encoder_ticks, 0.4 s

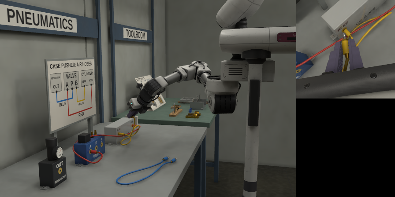R joints 70 108 -85 140 -121 90 106, 687 -73 162, 63 -38 -68, -53 -85 -2, 13. Torso joints 628. Base. Camera 131 1395 468, 30 -94 -14, -95 -30 -1
2845,3277,1077,3643,670,3076,3258,13,628,0,0,2048

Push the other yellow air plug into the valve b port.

2768,3244,1013,3684,547,3000,3223,0,628,0,0,2048
